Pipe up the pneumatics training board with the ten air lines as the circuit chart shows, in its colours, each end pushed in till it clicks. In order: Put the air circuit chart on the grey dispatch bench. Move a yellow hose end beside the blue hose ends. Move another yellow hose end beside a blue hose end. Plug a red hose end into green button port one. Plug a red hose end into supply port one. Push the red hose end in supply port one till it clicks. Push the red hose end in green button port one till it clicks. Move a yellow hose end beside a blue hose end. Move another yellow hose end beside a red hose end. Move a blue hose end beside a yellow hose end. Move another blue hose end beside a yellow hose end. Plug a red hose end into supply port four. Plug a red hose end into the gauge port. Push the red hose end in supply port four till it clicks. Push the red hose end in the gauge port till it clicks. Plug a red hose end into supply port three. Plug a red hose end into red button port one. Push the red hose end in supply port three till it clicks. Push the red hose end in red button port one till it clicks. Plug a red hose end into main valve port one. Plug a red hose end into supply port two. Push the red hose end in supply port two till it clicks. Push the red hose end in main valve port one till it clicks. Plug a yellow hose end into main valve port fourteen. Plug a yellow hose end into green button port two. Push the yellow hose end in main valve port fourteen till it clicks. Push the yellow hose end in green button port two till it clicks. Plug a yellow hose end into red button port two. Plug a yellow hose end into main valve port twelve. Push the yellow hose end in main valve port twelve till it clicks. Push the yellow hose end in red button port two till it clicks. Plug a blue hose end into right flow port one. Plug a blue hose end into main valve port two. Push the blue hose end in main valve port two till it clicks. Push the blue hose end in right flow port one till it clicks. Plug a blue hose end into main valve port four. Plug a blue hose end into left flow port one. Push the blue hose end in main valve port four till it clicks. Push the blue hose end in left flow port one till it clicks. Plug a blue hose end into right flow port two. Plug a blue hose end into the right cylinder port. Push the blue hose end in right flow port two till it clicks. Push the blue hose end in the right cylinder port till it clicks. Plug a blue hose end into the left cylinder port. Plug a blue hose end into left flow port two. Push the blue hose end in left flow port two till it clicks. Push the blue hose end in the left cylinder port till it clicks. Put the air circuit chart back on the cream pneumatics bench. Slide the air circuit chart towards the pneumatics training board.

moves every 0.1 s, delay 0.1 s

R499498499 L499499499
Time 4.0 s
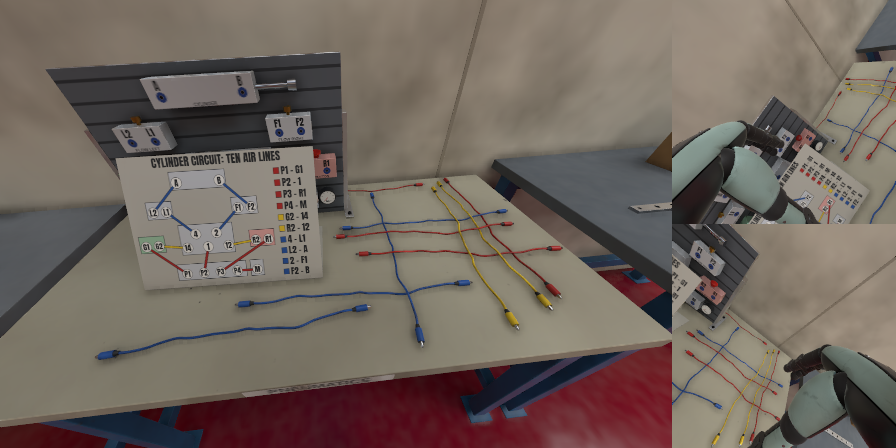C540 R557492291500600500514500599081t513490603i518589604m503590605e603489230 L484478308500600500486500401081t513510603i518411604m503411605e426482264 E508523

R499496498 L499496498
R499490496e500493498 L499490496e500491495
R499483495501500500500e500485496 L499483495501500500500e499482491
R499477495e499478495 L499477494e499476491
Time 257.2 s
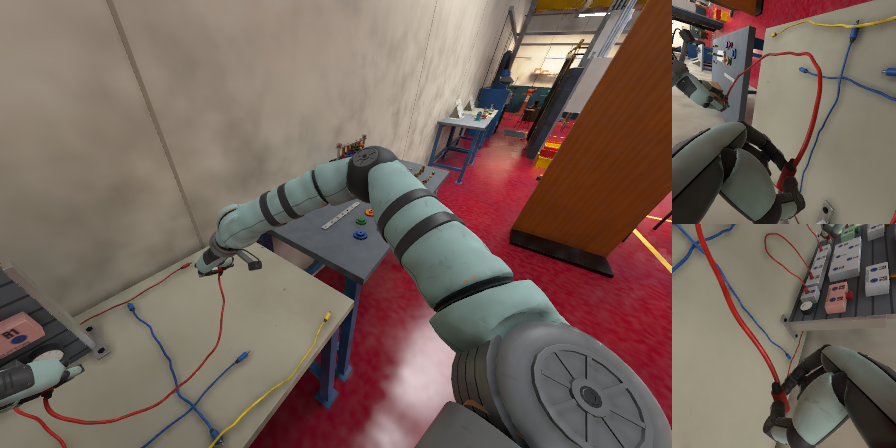C535 R431611354491586551411517457003t515527590i515549591m505537553e513535338 L390611288452585521436483425003t515473591i516452592m505462554e405616209 E462531

B537516567
B534515562
B529512552
L503497497 B522509539
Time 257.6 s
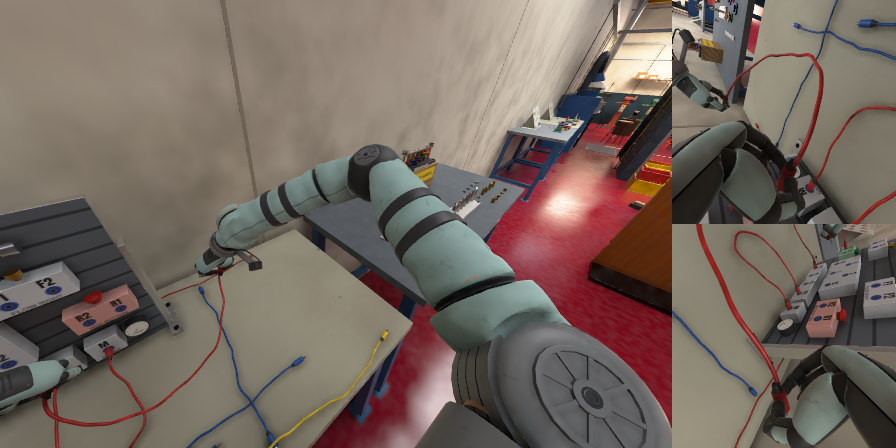C535 R432612353492586551411517457003t515527590i515549591m505537553e520534335 L391611287452585521436483425003t515473591i516452592m505462554e408616209 E462531

B514505524
hold
hold
hold
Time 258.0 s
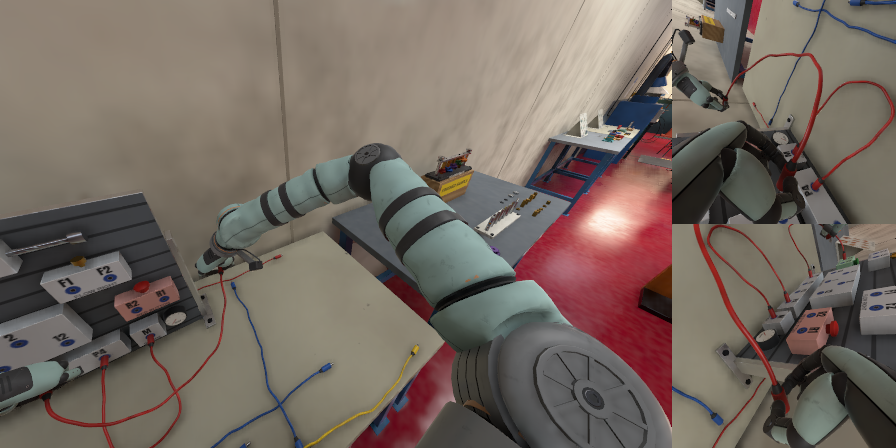C535 R432611353492585551411517458003t515527590i515549591m505537553e521533335 L391611287452585521436483425003t515473591i516452592m505462554e409616209 E462531

hold
hold
hold
R500499499e506513505
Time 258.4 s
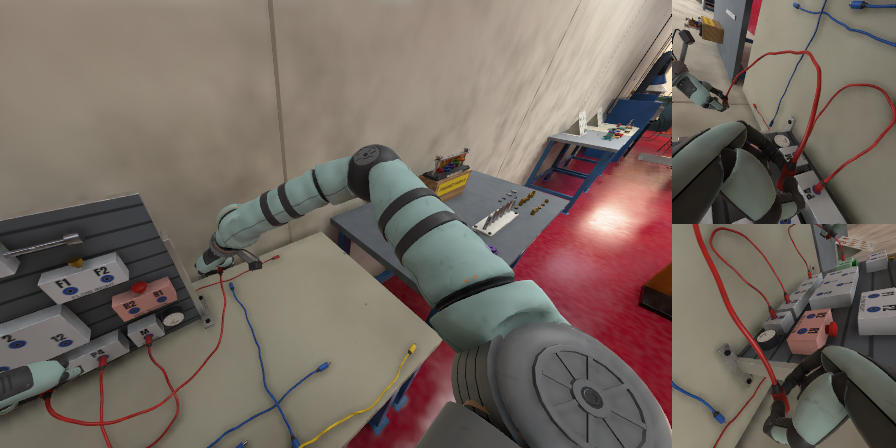C535 R431611354492585551411517457003t515527590i515549591m505537553e518534336 L390611287452585521436483425003t515473591i516452592m505462554e407616210 E462531

Re511528510
Re515538511
Re513540508
Re510542505
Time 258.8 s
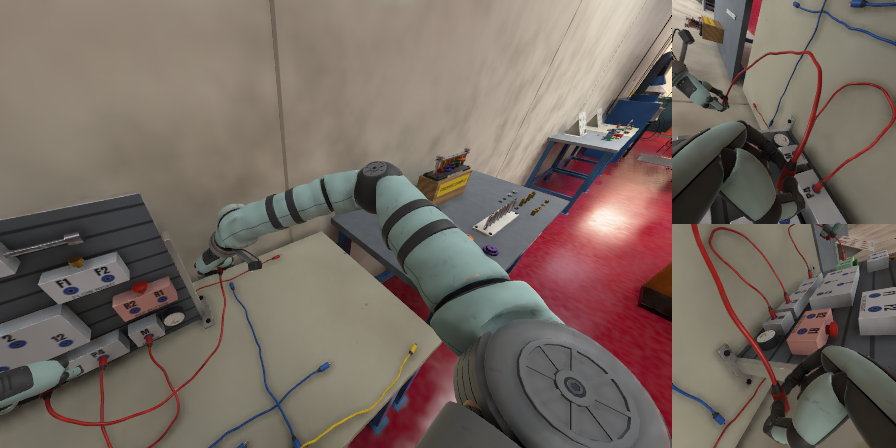C535 R431611353492585551411517457003t515527590i515549591m505537553e524544339 L391611287452585521436483425003t515473591i516452592m505462554e408616210 E462531

R500499499e507544502
Re504546498
Re501546494
Re498545491
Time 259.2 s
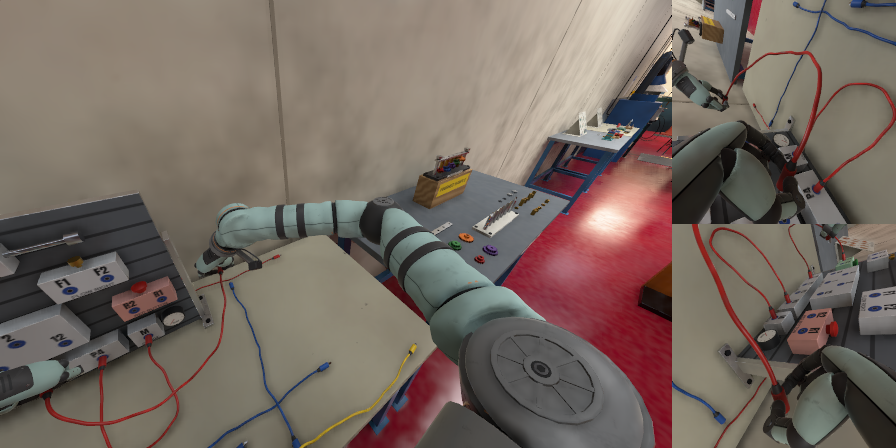C535 R431611353492586551411517457003t515527590i515549591m505537553e527563340 L390611287452585521436483425003t515473591i516452592m505462554e408616210 E462531

Re494545487
Re490544483 L501498499
R500498499e487542478
Re483540474
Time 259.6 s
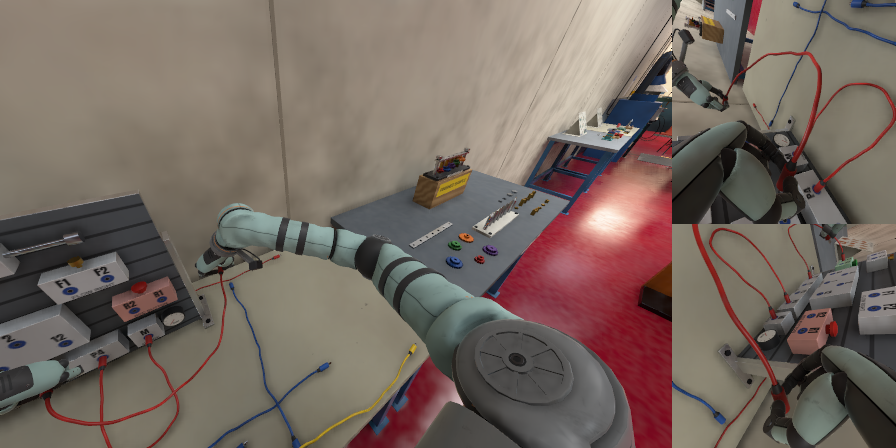C535 R432611353492586551411517457003t515527590i515549591m505537553e526582335 L390611287452585521436483425003t515473591i516452592m505462554e407616210 E462531

Re479537470
Re477531469
R500498498e483518479
hold
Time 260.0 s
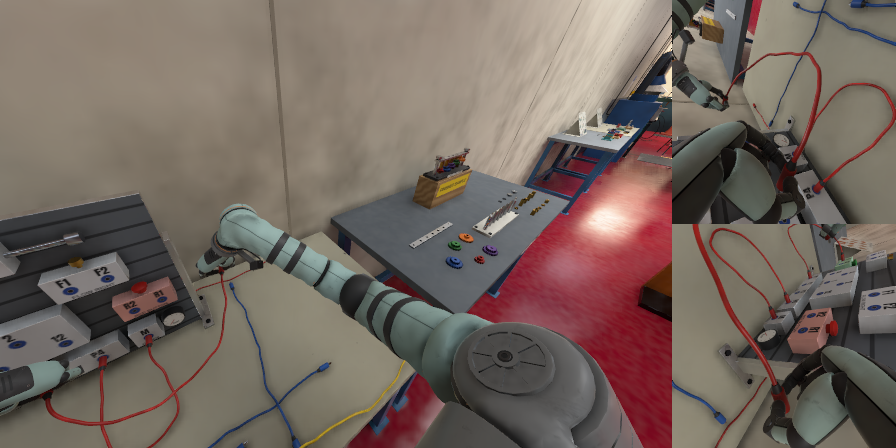C535 R432612354492586550411516457003t515527590i515549591m505537553e517600321 L391611287452585521436483425003t515473591i516452592m505462554e408616210 E462531

hold
hold
hold
R498500493501499500500t502510495i502491496 L497502499500501500500t500495498i501505497m500500501
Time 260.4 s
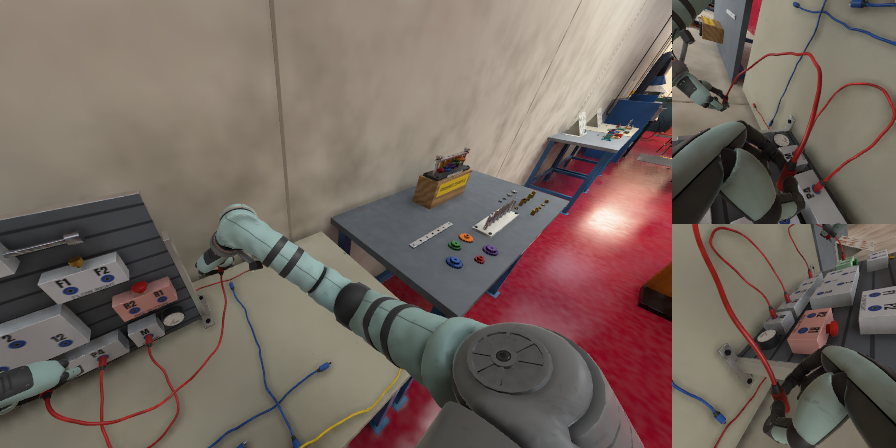C535 R432611353492586551411517457003t515527590i515549591m505537553e516600321 L391611287452585521436483425003t515473591i516452592m505462554e408616210 E462531

R496502486501498501500t503516491i503486492m500500501 L492508499499503499500t500492497i501507496
R493505476501497501500t503519488i504483489 L485515499499505498500t501491496i502509495
R489508466502495501500t503520488i504482488m500501500 L478520500498506498500t501490496i502510495m500500499
R487509460502494501500 L474525500497507498500t501489495i501511494
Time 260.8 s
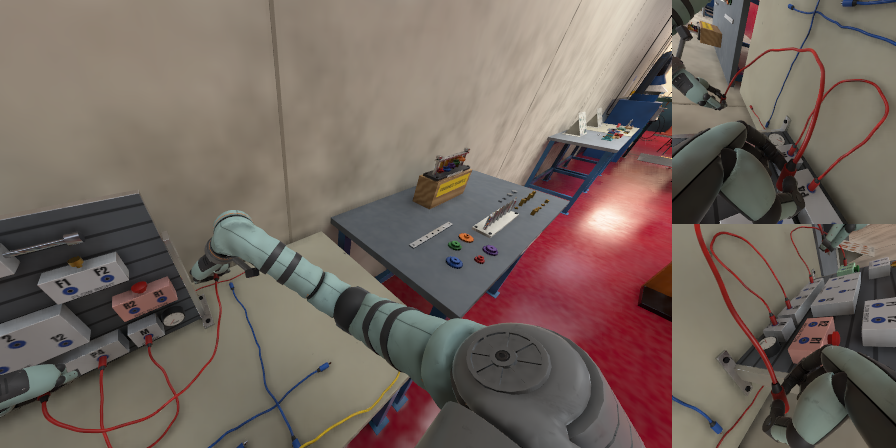C535 R429613346489584552413517454003t515528590i515549592m505537554e515603318 L385617287455587523432483429003t515472590i517452592m505462555e407616209 E462531

R486510457502493501500t502520487m500500499e497506492 L472527500497508498500t501488494i500512493e499498505
R486511456502493501500i504482488e497503495 L473528503498508498500t502486493i499513491m500500499e500497510
R486511458502494501500e497499498 L476528507498507499500t504484492i498514490
R486512467502494502500e495498498 L480526511498505500500t505483490i501517487
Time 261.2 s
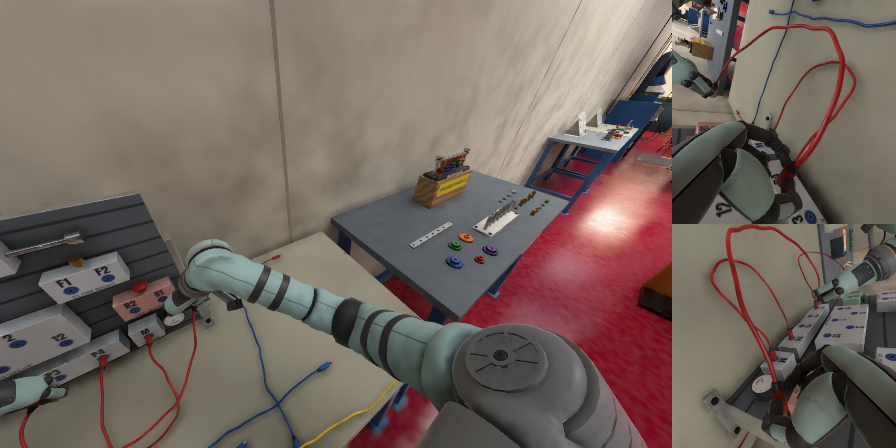C535 R423618330483582554417518448003t516528591i515548592m505538553e514605315 L375628288461589524424483437001t513471590i518453592m505462553e407615211 E462531

R486512479501494501500e494496500 L485524513499503500500t505481489i504518486
R487512492500495501500e494492504 L491522512t504481488
R488511504500497501500e494492504 L495519508
R492507508 L498513504500500501500
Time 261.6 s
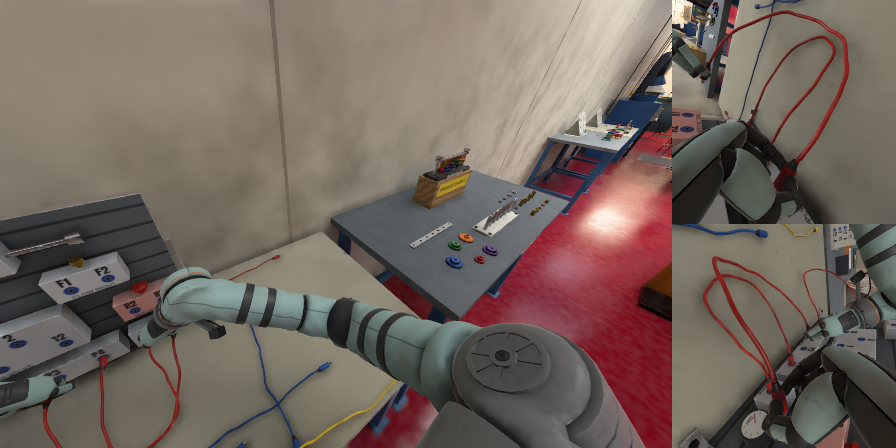C535 R416624320478581555421518442003t516528591i515548592m505538553e512603315 L367640294464590524420483442002t515471590i515452592m505462553e407613217 E462531

R496504507500499501500 L500508501
R498501504 L501502500t503483490i504517488
Lt502487493i503513491m500499499
Lt501491496i502509495
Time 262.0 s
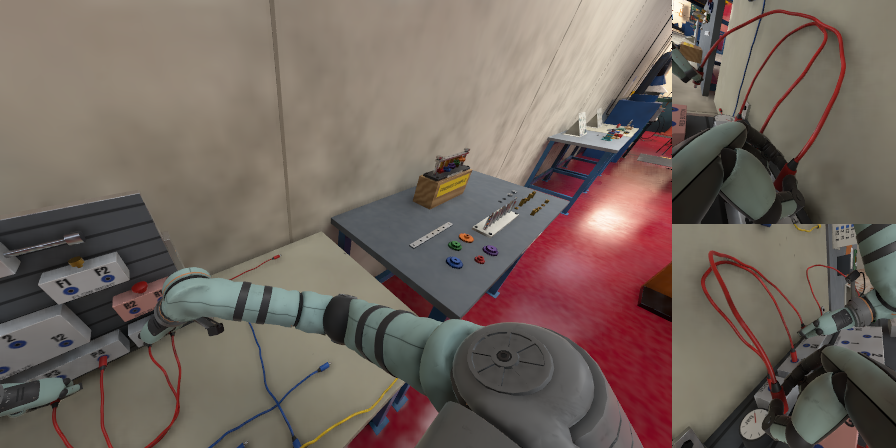C535 R413627323476581554422517440003t516528591i515548592m505538553e511602315 L366645295463590524420483442002t516471590i515452592m505462553e407613218 E462531

Lm500500499
hold
Li501509494
hold
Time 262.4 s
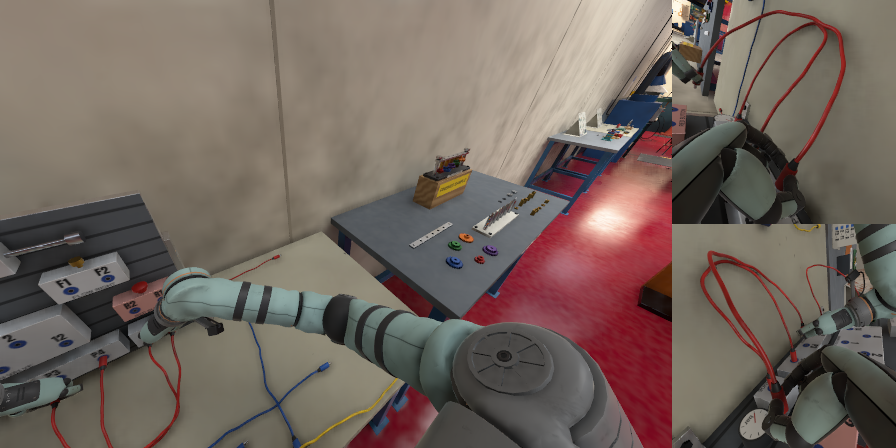C535 R413627323476581554422517440003t516528591i515548592m505538553e511602315 L366645295463590524420483442002t515472591i516452592m505462552e407613218 E462531

hold
hold
L499498503496501497500
L497498507493501495500
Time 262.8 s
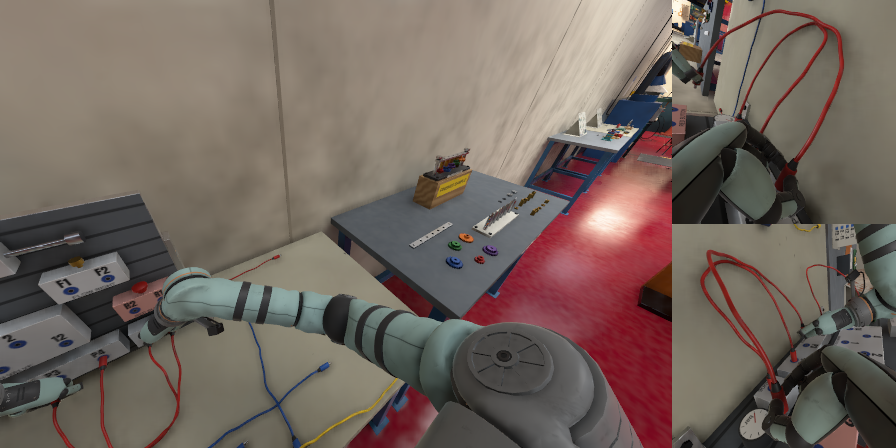C535 R413627323476581554422517440003t516528591i515548592m505538553e511602316 L366645295464590523420483442003t515472591i515452592m505462552e406611220 E462531

L495498509493501496500t501490495i502510494m500500501
L494497509494501497500t501488493i503512492
L495497507t501490495i502510494
L495497505t501488494i503512493
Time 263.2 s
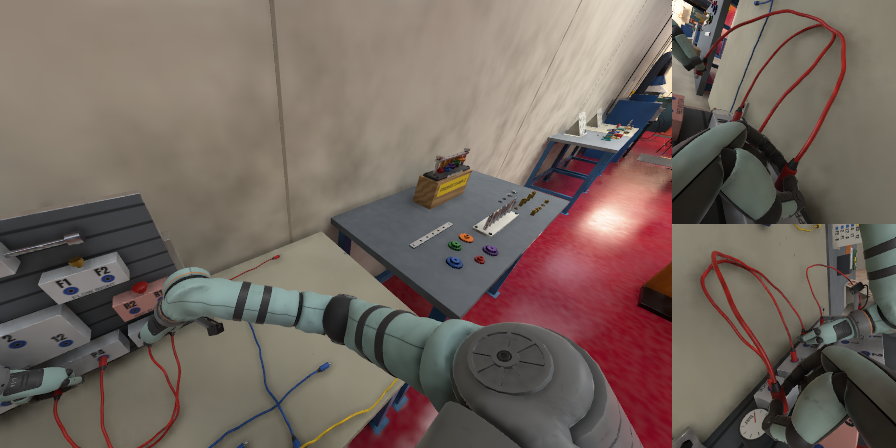C535 R413627323476581554422517440003t516528591i515548592m505538553e511602315 L363645298470594515418483445002t516472590i515452592m505462553e403604227 E462531

L496497504t500490495i502510494
L496497504t500488494i503512493
Lt500486493i503514491
Lt500485492i503515490
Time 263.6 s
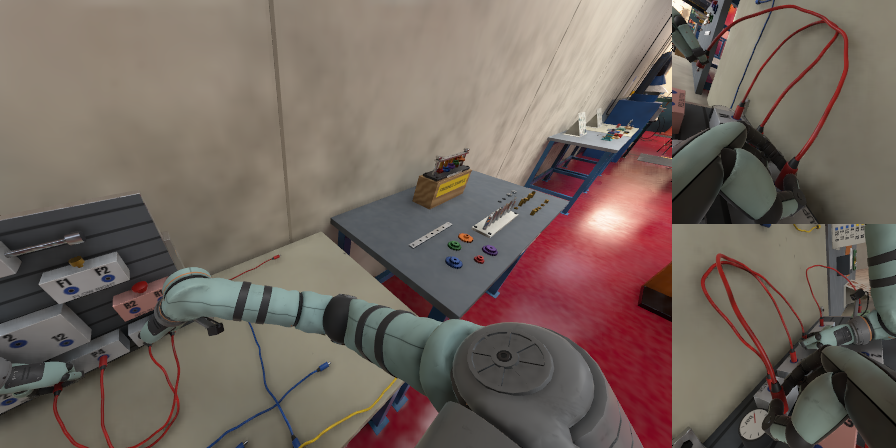C535 R412627323476580554422517440003t516528591i515548592m505538553e510602316 L362645300470594515418482446002t516472590i515452592m505462553e401602229 E462531

Lt500483491i504517488
Lt500481489i504518486
Lt500486492i503515490
L500498501t500495498i501506497
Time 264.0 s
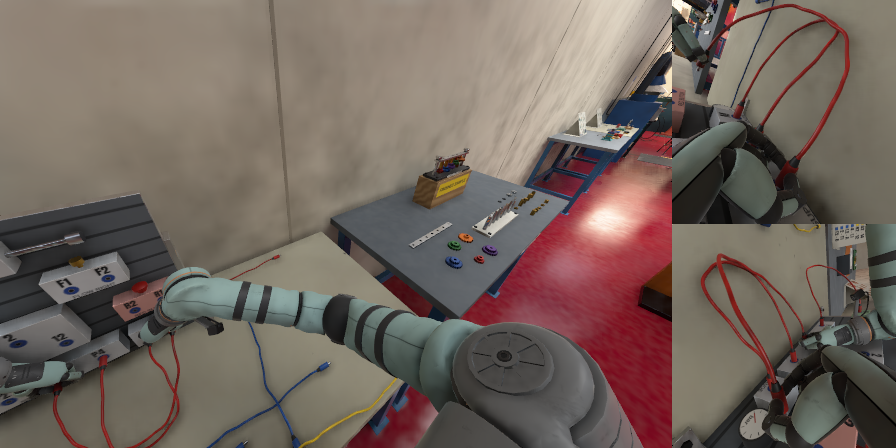C535 R412627323476581554422517440003t516528591i515548592m505538553e510602316 L361645300470594515418482445002t517471590i516452592m505462553e401602229 E462531

Lt500501500i501500500
L501498500t500502500i500499500
Lt500502500i500498500
Lt500502500i500498500
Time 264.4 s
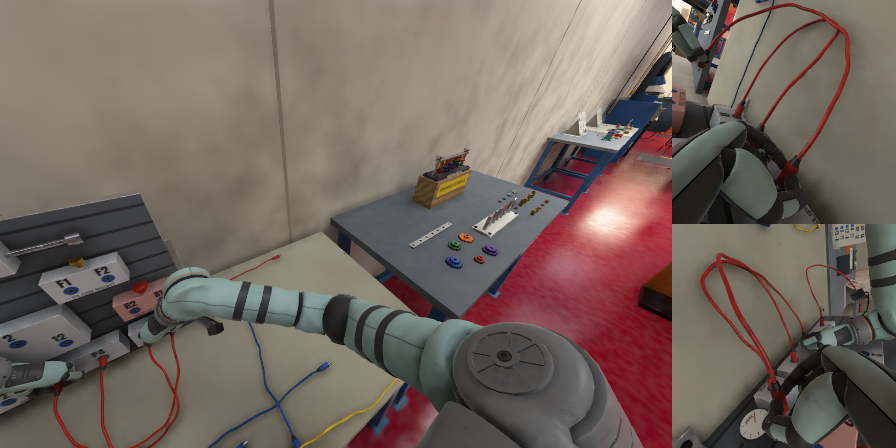C535 R412627323476581554422517440003t516528591i515548592m505538553e510602316 L362645300470594515418482445004t517473590i516451592m505462553e402602229 E462531

L502499499501499500500t499505501i499493500m500500501
L503499497506499500500t498506501i499493499m500501505
Rt500520486 L505498494512499500500t498504500i499496499m500502506
L506498492518499500500t498500500m500501506
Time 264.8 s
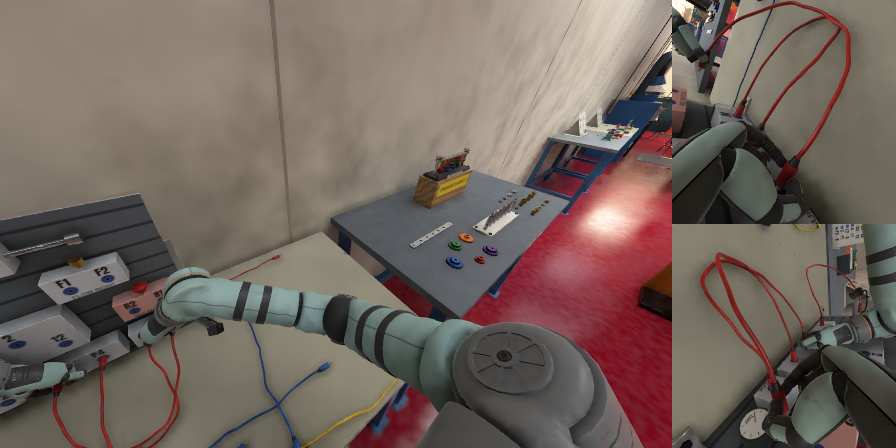C535 R413627323476581554422517440003t516528591i515548592m505538553e511602315 L362645299469593521419486443013t516478591i515444592m505463555e404607224 E462531

L507498491521498501500m500500505
L506498492518498501500
Ri504481486 L504499494513499501500m500500502
L503499498508500500500m500500501
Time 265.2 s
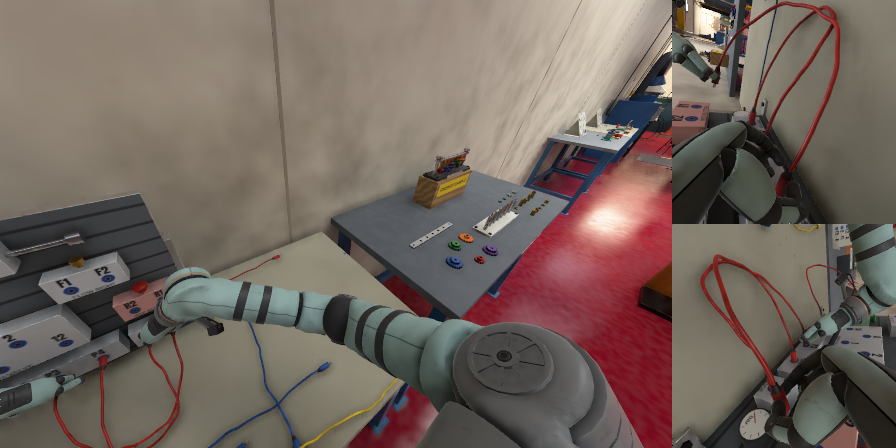C535 R413627323476581554422517440002t513529590i515549593m505538553e511602316 L364645297468584544420501439012t515478591i515444591m505463561e410616215 E462531

hold
hold
Rt505517489i504480485 L501498499
Rt505514492i503483488
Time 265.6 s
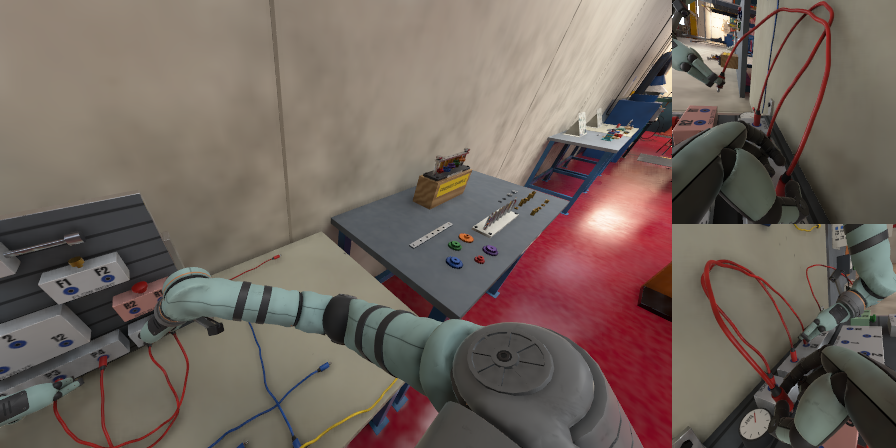C535 R413627323476581554422517440001t511530589i516549593m505538553e511602315 L365645297468582548420504440011t515477591i515444591m505464562e410617214 E462531

Rt504510494i502486491
Rt504508496i502489493
L502498500t500495499i500505500
Ri500490494 L502498499
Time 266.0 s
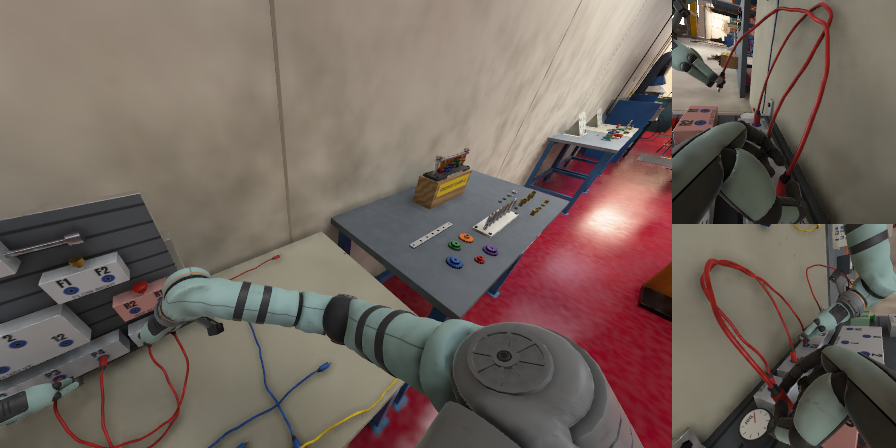C535 R413627323476581554422517440001t513529589i518548593m505538553e511602316 L365645297468582548420504440011t515477591i515444591m505464562e410617214 E462531

L502498499
L502497499500499500500t500498500i501505500
hold
L501498500t500499500i501505500
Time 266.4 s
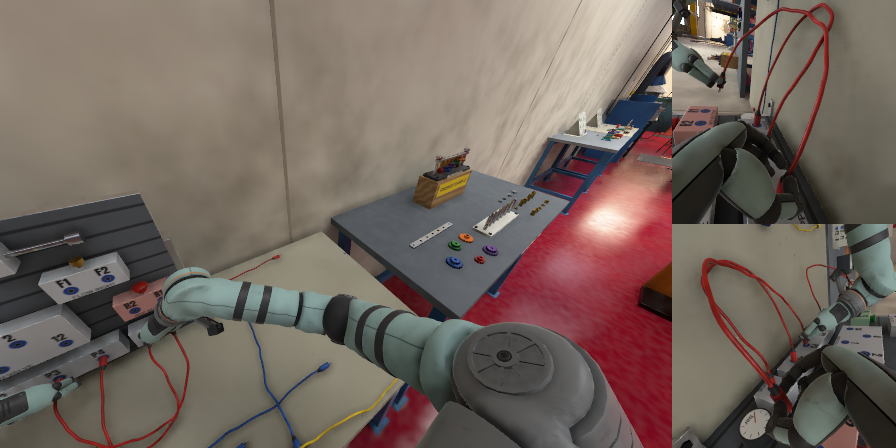C535 R413627323476581554422517440002t513528590i517548593m505538553e511602315 L365645296468582547421504439004t515473590i515449591m505464562e411617214 E462531

L500498501t500498500i500505500
L499498502t500497500i500505500
Lt500499500i500502500
L500497501t500498499i501503498
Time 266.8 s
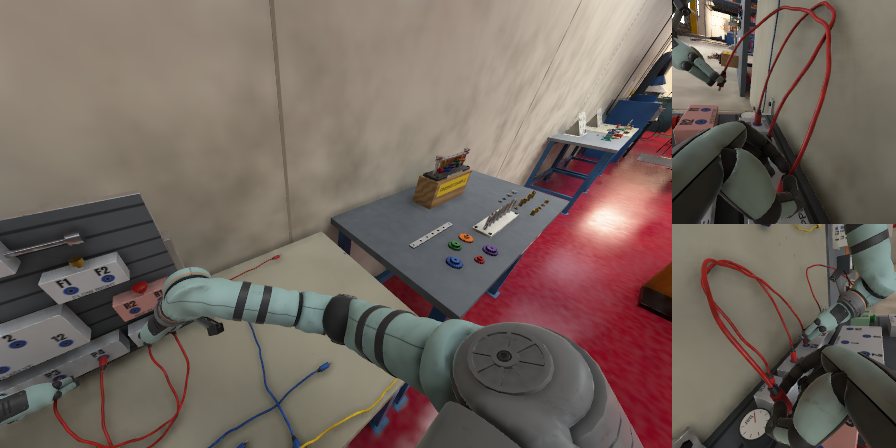C535 R413627323476581554422517440002t513528590i516548593m505538553e511602316 L365645297468582547421504439001t515472591i515453592m505464562e410617214 E462531

Rt504509496i501490494 L500497502t500495497i501505496m500500498
R501498500 L500497503t500492496i501507495m500500497
L501497503t500492496
L501497503m500500497
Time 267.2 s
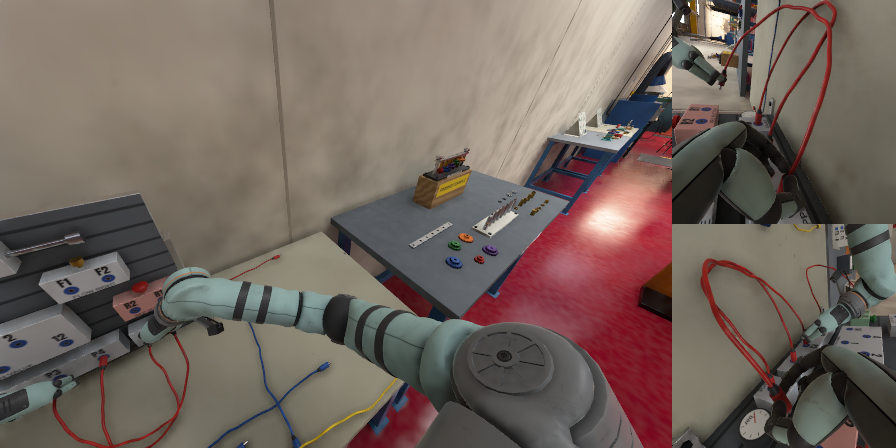C535 R412627323476581554422517440002t514528590i518548593m505538553e510602316 L364644298468582547421504439001t515472591i516454591m505463560e410616215 E462531

L500497503
Rt503510495i500490493 Lm500500497
Rt503511495i500489493 L500498502
hold
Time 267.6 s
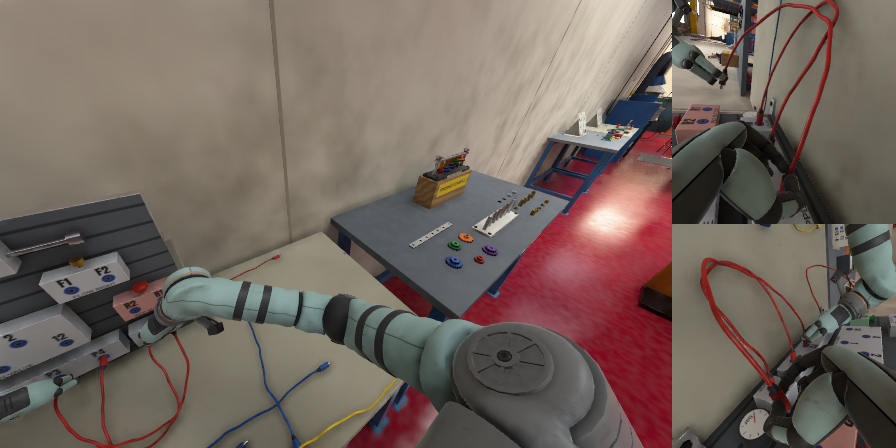C535 R412627323476581554422517440002t515528590i520547592m505538553e510602316 L364644298468582547421504439001t516472591i516454591m505463557e410616215 E462531

Ri498489493 Lm500500498
Rt503513494i502489493
hold
Rt501513494 L499498503m500499498
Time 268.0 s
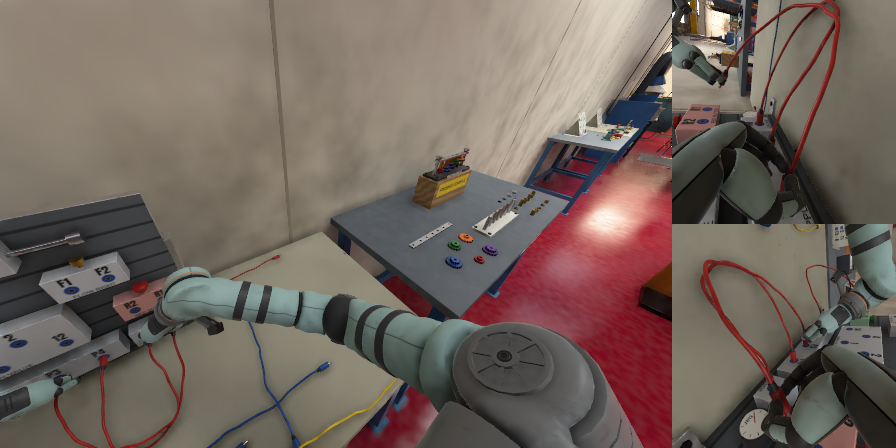C535 R412627323476581554422517440002t517527591i515547592m505538553e510602316 L365644298468582547421504439001t516472591i516454591m505463555e410616215 E462531

L497498505
L495498506
L494499506
L494500507
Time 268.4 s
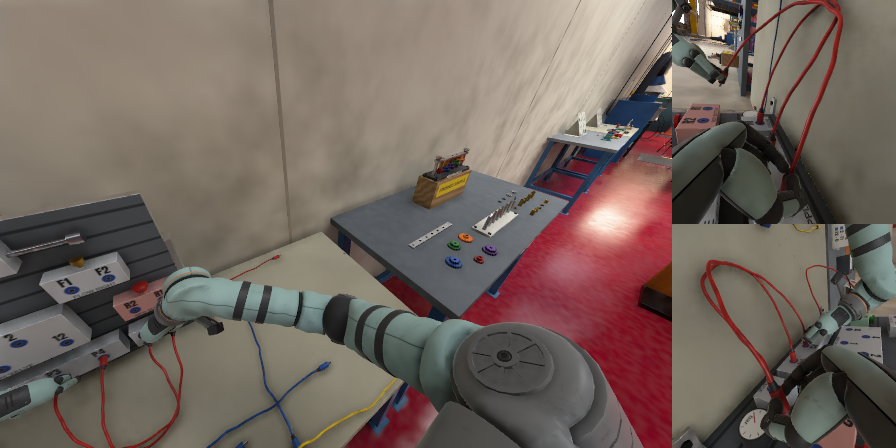C535 R412627323476580554422517440002t517528591i515547592m505538553e510602316 L363643299468582547421504439002t518473591i516455590m505462553e408615217 E462531

hold
hold
hold
L497498503
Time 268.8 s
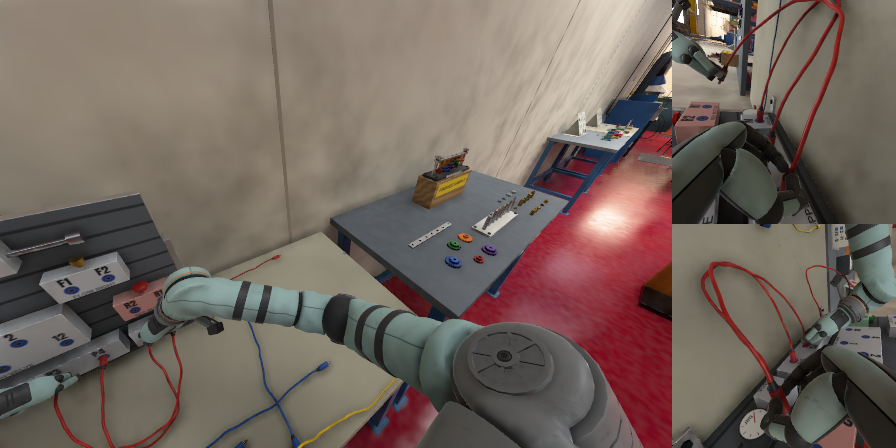C535 R412627324476580554422517440002t517528591i515547592m505538553e509602317 L363644300467582547421504439002t518472590i516455589m505462553e408615218 E462531

L499498502t498494497i501503500m500500501
L500498501t497499499i499497501m500501505
Rt499513493 L501498500t497504500i499491502m500501507
Lt496505500i498489502m500499506
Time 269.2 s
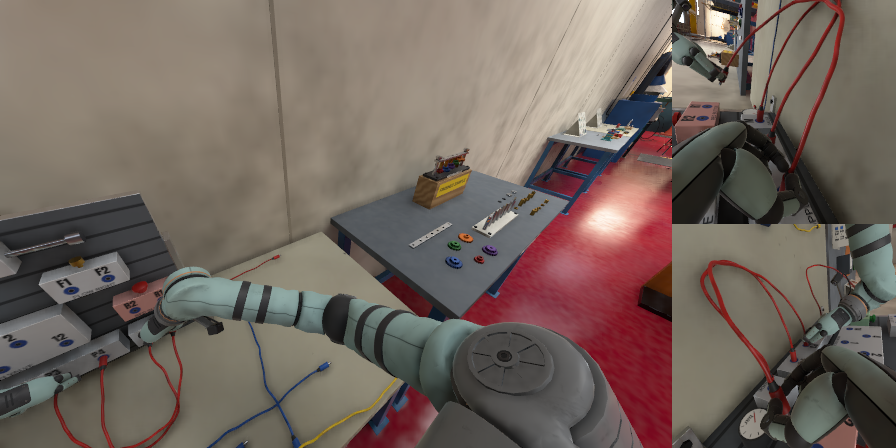C535 R412627323476581554422517440002t517528591i515547592m505538553e510602316 L364644299467582547421504439002t517472590i516453590m506463557e409615216 E462531

L502498500t496506500i498490502m500500502
L502496499t496505501i499496501m500500503
L503494498t499501500
L504489496
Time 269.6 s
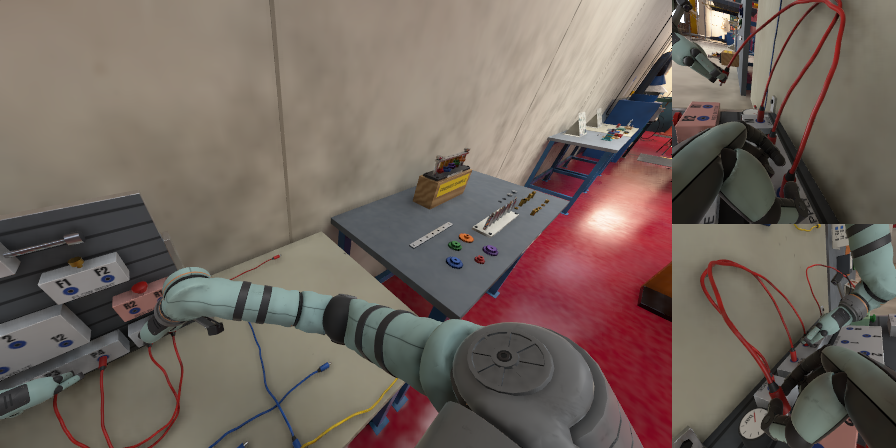C535 R413627323476581554422517440002t517528591i515548592m505538553e511602315 L364643299468582547421504439012t513478590i514443592m506463561e410616215 E462531

L505484494t501499500e501501499
L505485494
L504489496
L503493498
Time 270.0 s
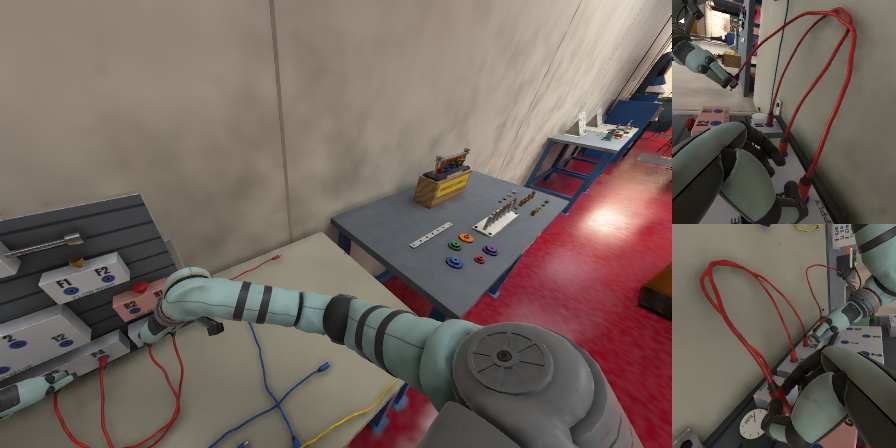C535 R413627323476581554422517440002t517528591i515548592m505538553e511602316 L366638297467582547421504439012t514477590i514444592m506463562e410616214 E462531

hold
hold
L501492499499500501500t500501500i500499499
L502483497498500502500
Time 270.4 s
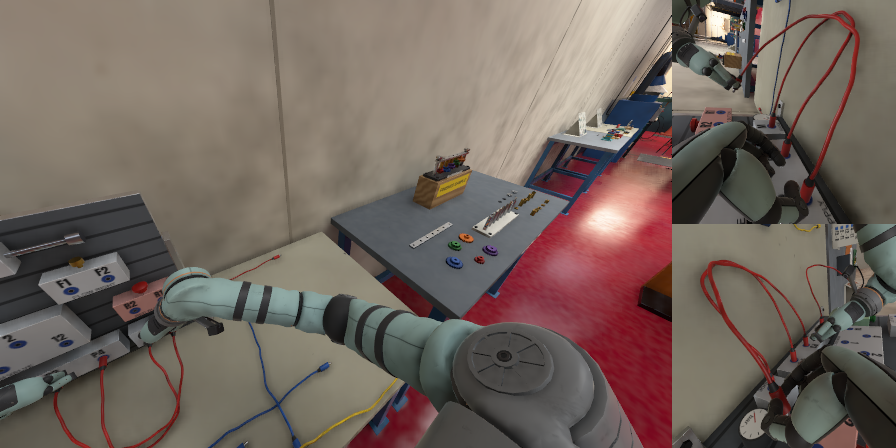C535 R413627323476581554422517440002t517528591i515548592m505538553e511602315 L366636296467582547421503439012t514477590i514443592m506463562e409616213 E462531

R501497500 L504472495497500504500i500499500
R500496501500500499500 L506463494496501505500
R499492503499500498500 L507456492496501506500
R497488505497501498500 L507452492495500506500e483486500
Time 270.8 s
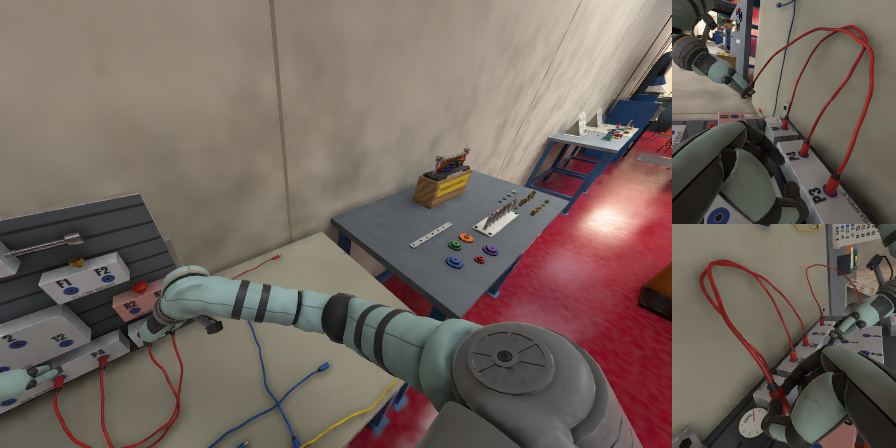C535 R412626324478581554422518440002t517528591i515548592m505538553e509600316 L367621293461582542421494439013t514478590i514442592m506463562e404613211 E462531

R495485507496501498500 L506454492495500506500
R495485507496500497500t498513493e489481508 L505459493496501505500
R497487506e492481509 L505469495497501503500
R499491504499501499500e496486506 L504479497498500502500
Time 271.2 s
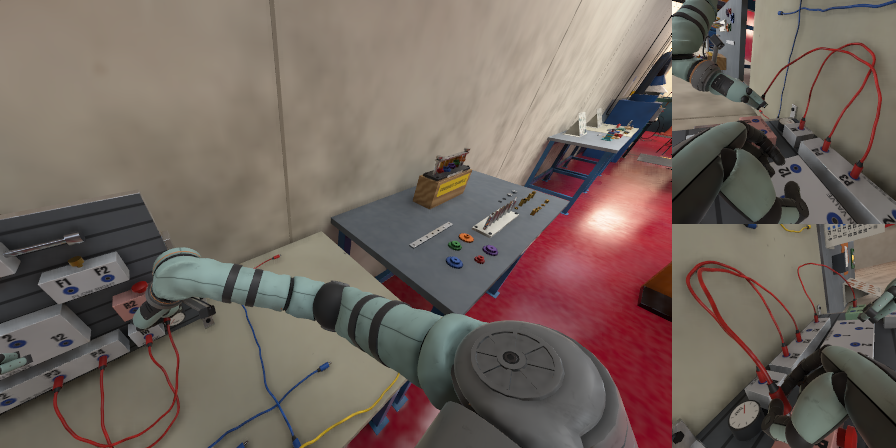C535 R410620326481585550422518440002t515528591i515548592m505538553e506593319 L369604290455581537421484440013t514478590i514442592m506463562e397606211 E462531

R500494502e497492503 L503489499
R501497500499500500500
L501498499
hold
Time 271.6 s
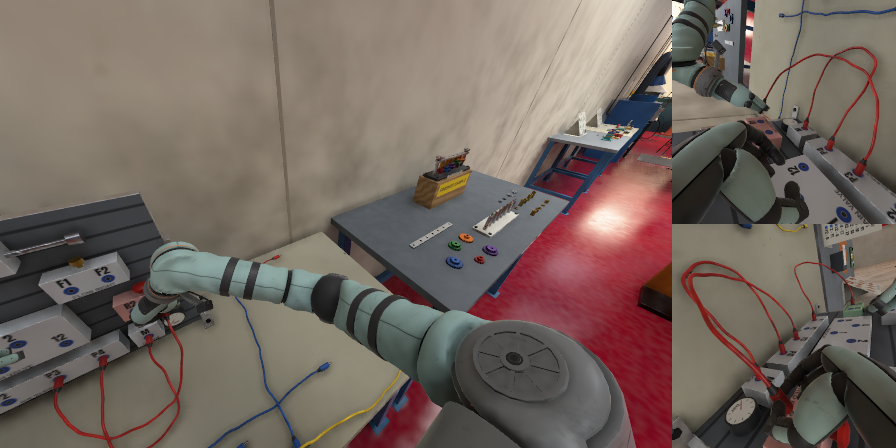C535 R409619327482585549422518440002t514528591i515548592m505538553e505592320 L369602290454581537422483440013t514478590i514442592m506463562e396604211 E462531

hold
R500499502497502498500
R498499505493505495500
R496499507490508493500
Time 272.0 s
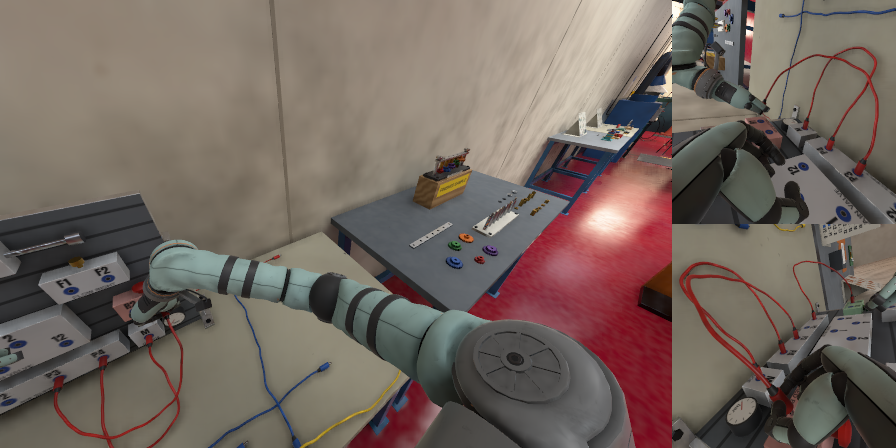C535 R409620328485587546421517441002t514528591i515548592m505538553e504591320 L369602290454581537422483440013t514478590i514442592m506463562e396604211 E462531

R495499508489508493500
R495499507493505496500t503513493i503487492
R496498506497502499500t503515491i503486490
R498498507499501500500i503485490
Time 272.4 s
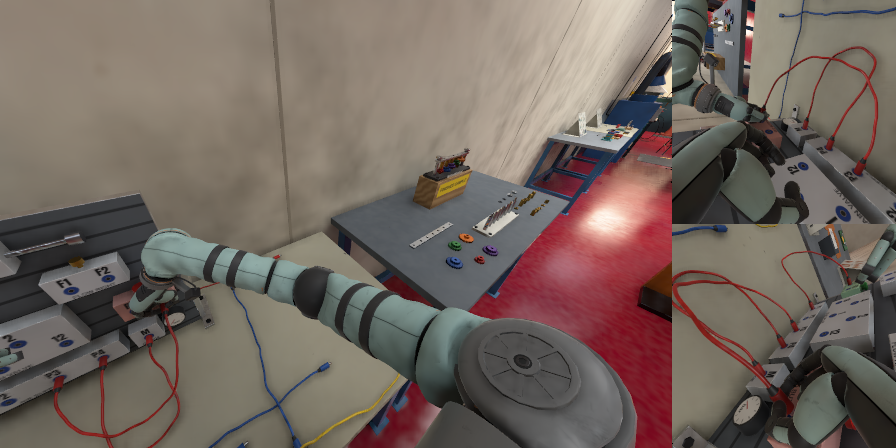C535 R407620331496593536417517447002t514528591i515548593m505538553e498585318 L370602290454581537422483440013t514478590i514442592m506463562e396604211 E462531

R499498507
R499498506t502517489i503483488
R499498506t502518488i503482486
Rt502519488
